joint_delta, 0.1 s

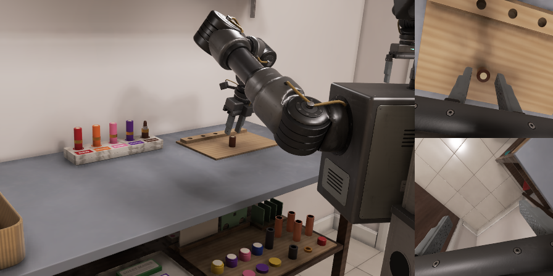R joints 141 16 -141 68 -84 55 122, 572 -312 263, 0 0 -100, 0 100 0, 110. L joints 120 24 -124 93 -71 9 6, 618 271 69, 25 15 -96, 51 -86 0, 38. Torso joints 549. Base. Camera -761 623 460, 94 -18 -29, -17 -98 5

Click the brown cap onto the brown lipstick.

R500500500499500500500500 L486500498499507488502500 B500500500
